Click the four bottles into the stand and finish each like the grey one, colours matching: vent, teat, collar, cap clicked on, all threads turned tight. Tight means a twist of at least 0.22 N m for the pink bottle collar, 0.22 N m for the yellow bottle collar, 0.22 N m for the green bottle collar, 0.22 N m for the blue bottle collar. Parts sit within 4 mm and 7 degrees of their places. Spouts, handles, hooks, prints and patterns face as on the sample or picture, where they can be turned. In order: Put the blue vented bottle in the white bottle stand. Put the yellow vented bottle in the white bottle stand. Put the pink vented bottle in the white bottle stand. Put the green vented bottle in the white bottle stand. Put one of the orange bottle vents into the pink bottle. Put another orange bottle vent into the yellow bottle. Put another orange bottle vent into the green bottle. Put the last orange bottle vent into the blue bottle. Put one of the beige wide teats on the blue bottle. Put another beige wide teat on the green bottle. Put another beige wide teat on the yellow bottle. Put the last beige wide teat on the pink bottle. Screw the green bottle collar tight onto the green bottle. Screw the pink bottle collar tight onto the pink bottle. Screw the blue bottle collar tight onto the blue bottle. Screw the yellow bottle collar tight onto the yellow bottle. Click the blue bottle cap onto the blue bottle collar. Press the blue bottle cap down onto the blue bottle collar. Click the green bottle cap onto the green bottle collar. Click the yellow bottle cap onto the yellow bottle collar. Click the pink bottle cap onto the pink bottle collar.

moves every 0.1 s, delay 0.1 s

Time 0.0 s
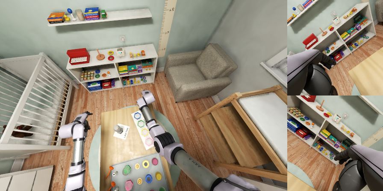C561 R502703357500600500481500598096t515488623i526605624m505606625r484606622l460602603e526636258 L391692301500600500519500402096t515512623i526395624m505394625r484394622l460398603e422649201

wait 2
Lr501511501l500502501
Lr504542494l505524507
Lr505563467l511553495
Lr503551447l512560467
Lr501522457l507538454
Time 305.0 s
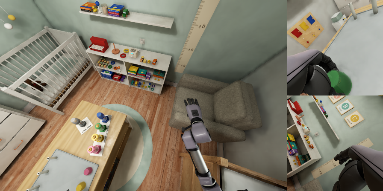C561 R577660313530582549482455587096t515488623i526605624m505606625r484606622l460602603e580649190 L369747163501600500575500566045t515484624i523423625m505424625r489460563l473462558e424635144

Lt503467491r500500497l500500498
Lt503467491r500500497l500500498
Lr500499497l500500498
hold
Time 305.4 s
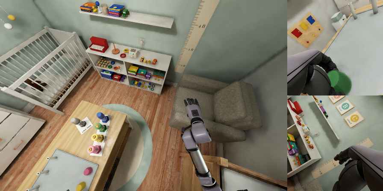C561 R577660313530582549482455587096t515488623i526605624m505606625r484606622l460602603e580649190 L369747163500600500575500566043t515483624i523425625m505426625r489460560l473462555e424635144

L500492501500501500500r500499498l500499498
L501479503500504500500
L502466509500508500500r500499498l500499498
L504460519500513500500
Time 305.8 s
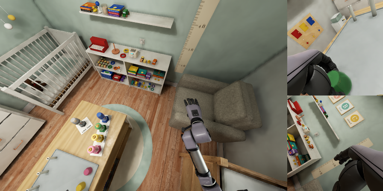C561 R577660312530582549482455587096t515488623i526605624m505606625r484606622l460602603e580649190 L369741164500600500578500563043t515483624i523425625m505426625r488459557l473461553e421629138

L505460531500517500500
L507463538500519500500r500499499l500499499
L509467543500519500500
L509471547500518500500
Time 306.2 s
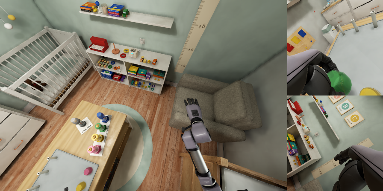C561 R577660313530582549482455587096t515488623i526605624m505606625r484606622l460602603e580649190 L371726175500600500589500545043t515483624i523425625m505426625r488458556l472461552e418621133

L509474550500518500500
L510478550501518500500
L510480551501519500500
L510482551500519500500
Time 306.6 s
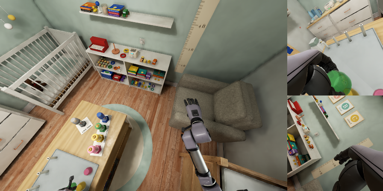C561 R577660312530582549482455587096t515488623i526605624m505606625r484606622l460602603e580649190 L376714198500600500599500516043t515483624i523425625m505426625r488457555l472460551e418624135

L510483552500518500500
L510484552500518500500
L510486551501518500500
L510486553501519500500
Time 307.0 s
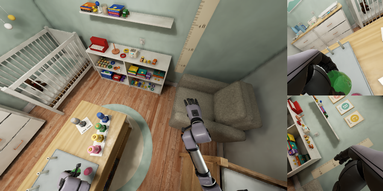C561 R577660312530582549482455587096t515488623i526605624m505606625r484606622l460602603e580649190 L380706220500600499599500489043t515483624i523425625m505426625r488457555l472460551e422633142

L511488553500518500500
L510489553500518500500
L510490552500518499500
L510491553500519500500
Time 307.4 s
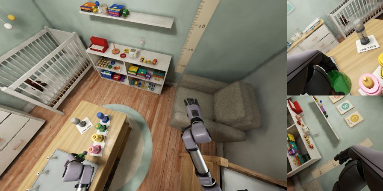C561 R577660313530582549482455587096t515488623i526605624m505606625r484606622l460602603e580649190 L384702240500600499594500466043t515484624i523425625m505426625r488457555l472460551e426641152

L511493553501518500500
L511494553501518500500
L510495553500518500500
L510497554500519500500
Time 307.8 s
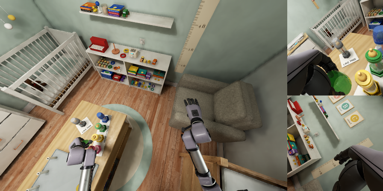C561 R577660312530582549482455587096t515488623i526605624m505606625r484606622l460602603e580649190 L389698265500600500580500439043t515484624i523425625m505426625r488457555l472460551e432652174

L511499554500518500500
L511502553500518500500
L509507545501516500500
L506513533501513500500
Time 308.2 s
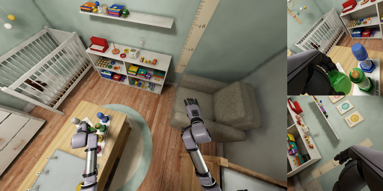C561 R577660313530582549482455587096t515488623i526605624m505606625r484606622l460602603e580649190 L394699288500600499561500420043t515483624i523425625m505426625r488457555l472460551e435655194

L504513519500509500500
L501507507500504500500
L500502501
Lt504466490i499516497m500516495
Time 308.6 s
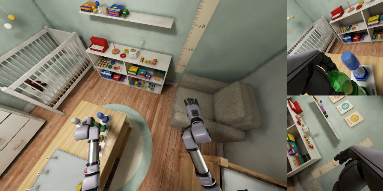C561 R577660313530582549482455587096t515488623i526605624m505606625r484606622l460602603e580649190 L395703296500600499551500414043t515484624i523425625m505426625r488457555l472460551e435655198

hold
L500505500
L500513499
L500518499
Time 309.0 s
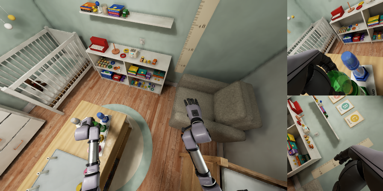C561 R577660313530582549482455587096t515488623i526605624m505606625r484606622l460602603e580649190 L395704295500600500552500414043t515483624i523425625m505426625r488457555l472460551e435655198

L500519499
L500517500
L500514500
L500510500
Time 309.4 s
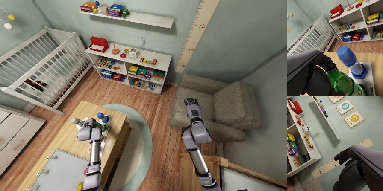C561 R577660312530582549482455587096t515488623i526605624m505606625r484606622l460602603e580649190 L395712295500600500552500414044t515484624i523424626m505425625r488457555l472460551e436655199

hold
hold
hold
L500503500
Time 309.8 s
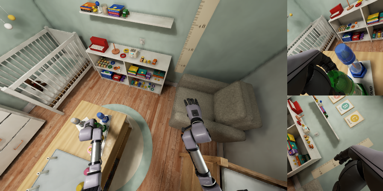C561 R577660313530582549482455587096t515488623i526605624m505606625r484606622l460602603e580649190 L395714295500600500552500414045t515485624i523423626m505425625r488457555l472460551e436655199

L501505499t503464490i499519496m500518494
L501506498
L502508497
L502510496
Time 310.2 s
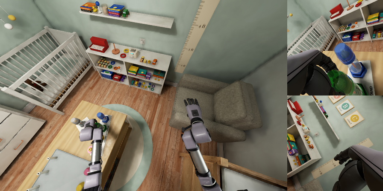C561 R576660313530582549482455587096t515488623i526605624m505606625r484606622l460602603e580649190 L395715295499600500552500414046t515485624i523423626m505424625r488457555l472460551e437655199

L503512495
hold
hold
hold
L503513494t505454483i498524493m500523491
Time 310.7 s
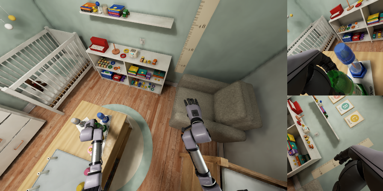C561 R576660313530582549482455587096t515488623i526605624m505606625r484606622l460602603e580649190 L395715295499600501552501414046t515485624i523424626m505425625r488457555l472460551e437655199

L503515493t505451482i498525493m500524491
L504516493t505451481
L504516492i498526493
hold
hold
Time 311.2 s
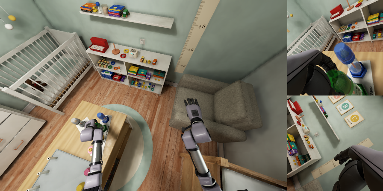C561 R576662310530582549482455587096t515488623i526605624m505606625r484606622l460602603e581650188 L395717292499600501552501415045t514484624i523423625m505424625r488457555l472460551e437656196

hold
L503512494t502474495i499513498m500513497
L502508496t501500500i500501500m500501500
L501506497499500499500t500501500i500499500m500500501
L500501498m500500499
L500488498500499500500t499500500m500500499
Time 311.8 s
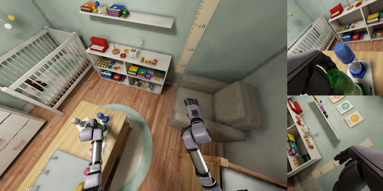C561 R577660313530582549482455587096t515488623i526605624m505606625r484606622l460602603e580649190 L395715295500600500552500414050t514487624i523420625m505422626r488457555l472460551e436655199

L499475496500497500500t500501500i500501500
L497469483500494500500t500505500i500497500m500497500r500500501
L494471467500491500500t501507500i501493500m500492501r500502505l500501504
L492482454499489500500t501507500i501490500m500490501r500503506l501502505
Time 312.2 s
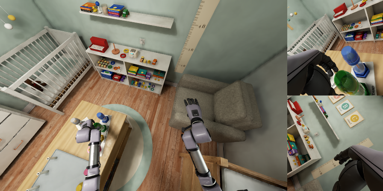C561 R577660313530582549482455587096t515488623i526605624m505606625r484606622l460602603e580649190 L395705290500600500557500418054t514489624i524419625m505420625r488457556l472460551e436655195

L490493448499489500500i501494500m500494500r500503507l501502506
L490501447500489499500t500502500i500498500r500501505l500501504
L491505448500489499500i500501500r500500504l500500503
L491508448500489500500
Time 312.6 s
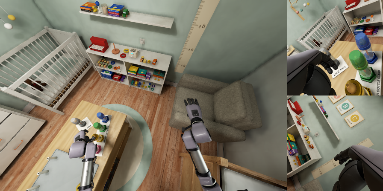C561 R577660312530582548482455587096t515488623i526605624m505606625r484606622l460602603e581649190 L390703266501600500571500430067t515495624i524412625m505413625r489460564l473462558e430650170

L491510448500490500500t500499500i500501500l500500501
L490512447499490500500r500500501
L490514448499489500500
L491515449500489500500
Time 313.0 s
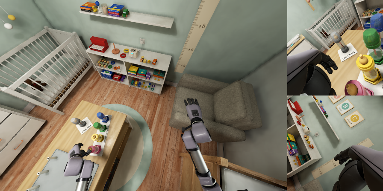C561 R577660313530582548482455587096t515488623i526605624m505606625r484606622l460602603e581649191 L386707246500600500580499440066t515494624i524413625m505413625r489460566l473462559e425643156

L491516449500489500500
L490517448500489500500
L491518451500489500500
L491519451500489500500
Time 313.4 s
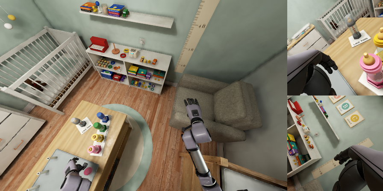C561 R577660313530582548482455587096t515488623i526605624m505606625r484606622l460602603e581649190 L382714222500600500590500456066t515494624i524413625m505413625r489460566l473462559e421630139

L492520452500489499500
L491522451500489499500
L491524452500489500500
L492526454500490500500
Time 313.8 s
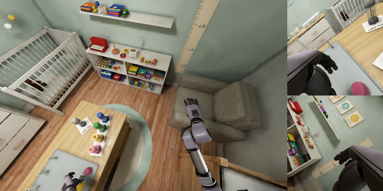C561 R577660312530582548482455587096t515488623i526605624m505606625r484606622l460602603e580649190 L378724201501600500596499471066t515494624i524413625m505413625r489460566l473462559e420623134

L493527458500490500500
L494528467499491500500
L497524481500493500500
L499515492500496500500
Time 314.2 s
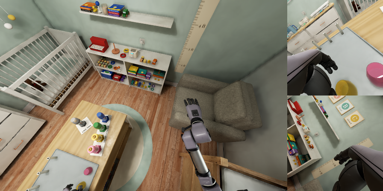C561 R577660312530582548482455587096t515488623i526605624m505606625r484606622l460602603e580649190 L375734188501600500598499482066t515494624i524413625m505413625r489460566l473462559e422625134

hold
hold
hold
L500512500500500501500t500497500i500501500m500502500
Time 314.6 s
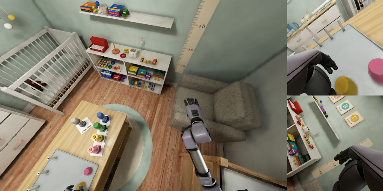C561 R577660313530582549482455587096t515488623i526605624m505606625r484606622l460602603e580649190 L375736186501600500599499485066t515494624i524413625m505413625r489460566l473462559e424627135

L501523500t500494500i500505500m500505500
L503525501t500494500
L501519500t500494500i500505500m500505500
L500512500t500495500i500505500m500505500
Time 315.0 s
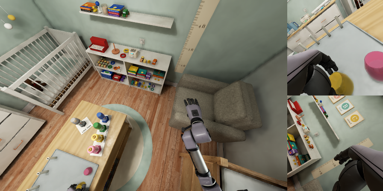C561 R577660312530582549482455587096t515488623i526605624m505606625r484606622l460602603e580649190 L376746186500600500599500485055t515488624i524418625m505418625r489460566l473462559e427633141

L500505500i500505500m500505500
Lt500496500i500505500m500505500
L500501500t500494500i500502500m500502500
Lt501481497i499508499m500507498r500500498l500500498
Lt503468492i499514497m500513496r500500497
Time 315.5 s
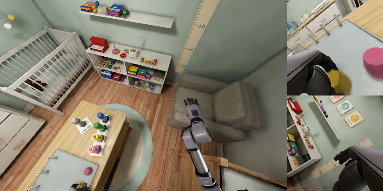C561 R577660312530582549482455587096t515488623i526605624m505606625r484606622l460602603e580649190 L376747186500600500599500485049t515486624i523421626m505422625r489460566l473462559e427634142

Lt503466491i499516497m500515496l500500497
Lt503466490i499518496m500517495r500500497
L500498500m500518495r500500497l500500498
L500485501500501501500i499518497l500500498
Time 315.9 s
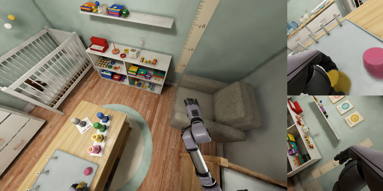C561 R577660313530582549482455587096t515488623i526605624m505606625r484606622l460602603e580649190 L376747186500600500599500485043t514481624i523423625m505423625r489460562l473462556e427634142

L500470504500503501500t504467491r500500497l500500498
L502458511499505500500
L504453521500507500500t504467490m500516495r500499497l500499498
L506454531500508500500
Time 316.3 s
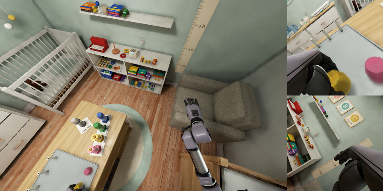C561 R577660312530582549482455587096t515488623i526605624m505606625r484606622l460602603e580649190 L376736188500600500598500481043t514482624i523423625m505424625r489460559l473462554e424627136

L507459537500508500500
L509462544500508500500r500499499l500499498
L509467545500508500500
L510471549500508500500
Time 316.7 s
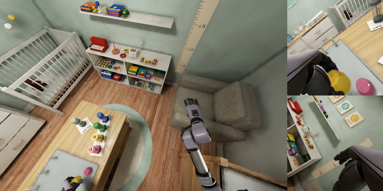C561 R577660312530582549482455587096t515488623i526605624m505606625r484606622l460602603e580649190 L380716206500600500595500468043t514482624i523423625m505424625r488459557l473461552e418622133

L510474550500508500500t505467490r500499499l500499500
L510477551500508500500
L510480552500508500500
L511482555500508500500
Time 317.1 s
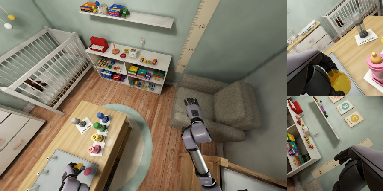C561 R577660312530582549482455587096t515488623i526605624m505606625r484606622l460602603e580649190 L384705227500600500590500457043t515482624i523423625m505424625r488458556l472460551e421632142

L511484554500508500500
L511488553500508500500
L511491554501508500500
L511496555501508500500
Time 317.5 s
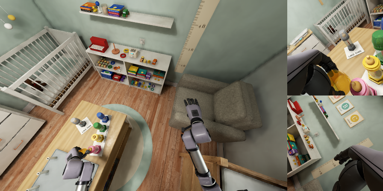C561 R577660312530582549482455587096t515488623i526605624m505606625r484606622l460602603e580649190 L388700248500600500585500448043t515482624i523423625m505424625r488457556l472460551e427643155

L510501552500508500500
L508509541500506500500
L506515528500505500500
L503512513
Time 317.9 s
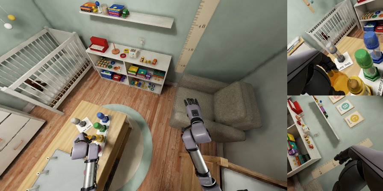C561 R577660313530582549482455587096t515488623i526605624m505606625r484606622l460602603e580649190 L393701271500600500579500438043t515482624i523423625m505424625r488457556l472460551e437653178

hold
hold
hold
hold
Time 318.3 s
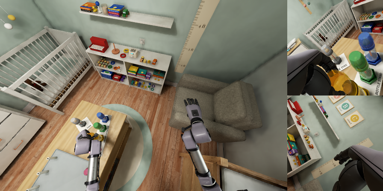C561 R577660312530582549482455587096t515488623i526605624m505606625r484606622l460602603e580649190 L393703273500600500578500437043t515482624i523423625m505424625r488457556l472460551e438654179

L500509499
L501517499
L501520499500500499500
L500517500
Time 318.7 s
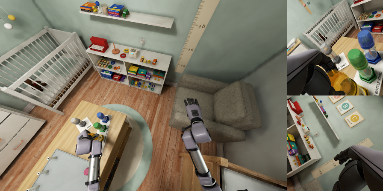C561 R577660312530582549482455587096t515488623i526605624m505606625r484606622l460602603e580649190 L393707272500600500578500437043t515482624i523423625m505424625r488457556l472460551e438654179

L499515500
L500513500
L501507500
hold
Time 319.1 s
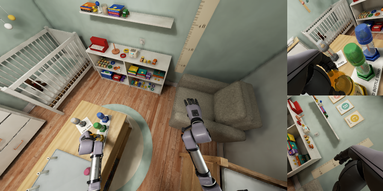C561 R577660313530582549482455587096t515488623i526605624m505606625r484606622l460602603e580649190 L394714272501600500578499437045t516483624i523422626m505423625r488457556l472460551e439654180

Lt502465489m500517495
hold
hold
L500502499
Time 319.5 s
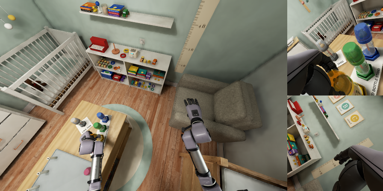C561 R577660313530582549482455587096t515488623i526605624m505606625r484606622l460602603e580649190 L394714272501600500578499437045t515483624i523422626m505422625r488457556l472460551e439654180

L500505499
L501507498
L501509497
L502511496
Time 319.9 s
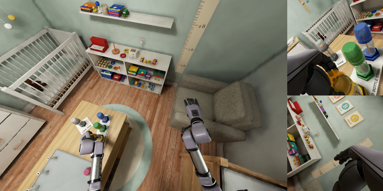C561 R577660313530582549482455587096t515488623i526605624m505606625r484606622l460602603e580649190 L394714272500600501578500437046t515484624i523422626m505423625r488457556l472460551e439654180

L502512495
hold
hold
L502511495
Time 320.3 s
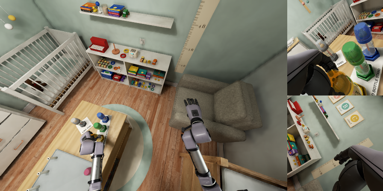C561 R576660313530582549482455587096t515488623i526605624m505606625r484606622l460602603e580649190 L394715273500600501578500437046t514484624i523423625m505423625r488457556l472460551e439654180

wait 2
L502508496t502481497i499509499m500509498
L501505497t500500501i500501500m500501500
L500503498t500501500i500499500m500499500
L500500499
L500487498500499500500t500500499i500499500
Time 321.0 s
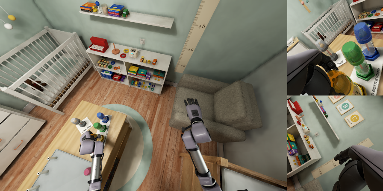C561 R577660313530582549482455587096t515488623i526605624m505606625r484606622l460602603e580649190 L394715272501600500578500437050t514486624i523421626m505421625r488457556l472460551e439654180

L499475495500498500500t500501500m500499500
L496473478500496500500t500505500i500496500m500496500
L494480461499494500500t500508500i501493500m500492500r500502505l500501504
L492492448499493500500t500508500i501492500m500492500r500501505
